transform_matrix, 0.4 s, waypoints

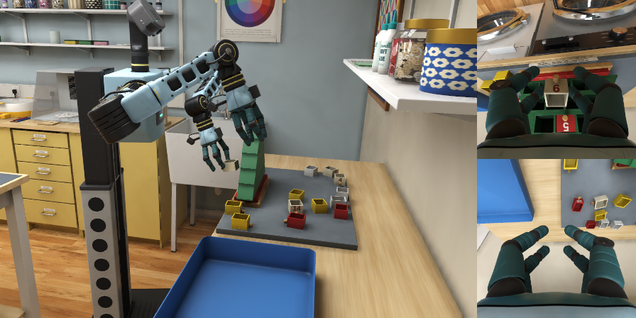R 424 -441 1180, 40 -13 -91, 30 95 0, 22, tips 18 -19 131, 19 20 131, -19 19 131, -19 -19 131. L 339 -98 995, 38 -16 -91, 39 92 0, 49, tips 19 33 131, 19 -32 131, -19 -26 133, -19 26 133. Base. Camera 322 -1400 1417, 6 95 -30, 100 -5 2
right matrix: -0.867 0.298 0.399 0.424 0.270 0.955 -0.125 -0.441 -0.419 0.000 -0.908 1.180; gripper: 0.022; thumb: 0.018 -0.019 0.131; index: 0.019 0.020 0.131; middle: -0.019 0.019 0.131; ring: -0.019 -0.019 0.131
left matrix: -0.837 0.390 0.384 0.339 0.356 0.921 -0.158 -0.098 -0.415 0.005 -0.910 0.995; gripper: 0.049; thumb: 0.019 0.033 0.131; index: 0.019 -0.032 0.131; middle: -0.019 -0.026 0.133; ring: -0.019 0.026 0.133
base: 0.000 0.000 0.000

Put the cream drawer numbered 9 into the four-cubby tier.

right matrix: -0.867 0.297 0.399 0.424 0.270 0.955 -0.125 -0.441 -0.418 0.000 -0.908 1.180; gripper: 0.023; ring: -0.019 -0.020 0.131
left matrix: -0.829 0.408 0.383 0.343 0.369 0.913 -0.175 -0.105 -0.421 -0.003 -0.907 0.994; thumb: 0.019 0.032 0.131; middle: -0.019 -0.013 0.130; ring: -0.019 0.014 0.130
base: -0.001 0.000 0.000
